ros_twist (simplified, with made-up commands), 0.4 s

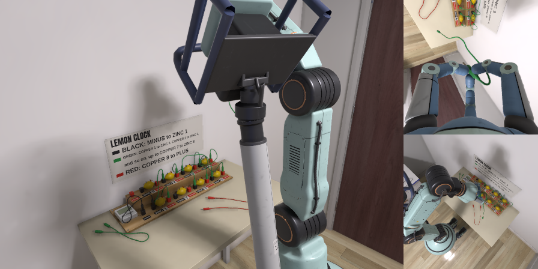R 320 -118 634, 46 -35 -82, 66 -47 58, 8, tips 0 -13 131, 12 4 132, -11 5 132. Base. Camera -300 563 697, 72 -60 -34, -65 -76 -4

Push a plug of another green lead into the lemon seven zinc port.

twist: {linear: {x: 0.000, y: 0.000, z: 0.000}, angular: {x: 0.00, y: 0.00, z: 0.00}}
gripper: {position: 0.000}
thumb: {thumb_x: 0.000, thumb_y: 0.000, thumb_z: 0.000}
index: {index_x: -0.002, index_y: 0.003, index_z: 0.000}
middle: {middle_x: 0.000, middle_y: 0.000, middle_z: 0.000}
cmd_vel: {linear: {x: 0.000, y: 0.000}, angular: {z: 0.000}}
